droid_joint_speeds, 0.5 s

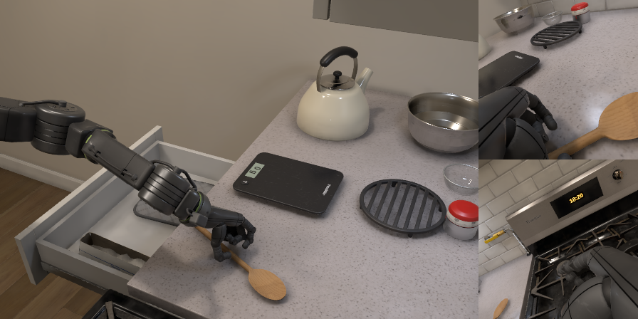R joints 101 42 -101 142 -157 66 -9, 446 16 390, 30 87 -39, 92 -37 -11, 81, tips 13 -10 103, 18 89 104, 3 90 105, -11 90 102, -24 88 86. L joints 55 48 -57 71 29 -66 99, 660 428 158, 34 -15 -93, -40 -92 0, 17, tips 13 -19 90, 14 -60 91, 5 -37 62, -8 -34 55, -18 -33 50. Torso joints 764. Camera 964 -161 819, -38 74 -56, 90 45 -1

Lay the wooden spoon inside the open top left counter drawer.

[0.00, 0.00, 0.00, 0.00, 0.00, 0.00, 0.00, 0.00, 0.000, 0.000, 0.000, 0.000, 0.000, 0.000, 0.000, 0.000, 0.000, 0.000, 0.000, 0.000, 0.000, 0.000, 0.000, -0.02, -0.04, 0.00, -0.08, -0.02, 0.07, 0.00, 0.77, 0.000, 0.000, 0.000, 0.000, 0.000, 0.000, 0.000, 0.000, 0.000, 0.000, 0.000, 0.000, 0.000, 0.000, 0.000, 0.000]
